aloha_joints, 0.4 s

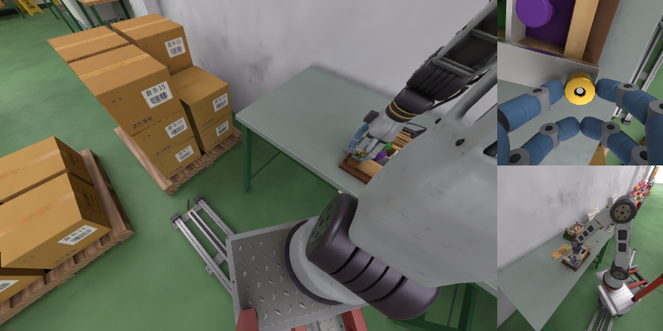R joints 48 12 136 12 33 162, 554 -244 98, 7 8 -99, -77 63 -1, 26, tips 18 -21 146, 18 21 147, -18 7 142, -18 -8 142. Torso joints 381. Base. Camera 292 175 519, 54 -12 -83, -21 -98 0
[0.829, 0.212, 2.378, 0.206, 0.572, 2.822, 0.21, 0.018, -0.021, 0.146, 0.018, 0.021, 0.147, -0.018, 0.007, 0.142, -0.018, -0.008, 0.142, 0.381, 0.000, 0.000, 0.000]

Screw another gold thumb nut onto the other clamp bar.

[0.822, 0.229, 2.350, 0.114, 0.663, 2.099, 0.30, 0.018, -0.028, 0.146, 0.018, 0.026, 0.146, -0.018, 0.023, 0.146, -0.018, -0.023, 0.146, 0.381, 0.000, 0.000, 0.000]
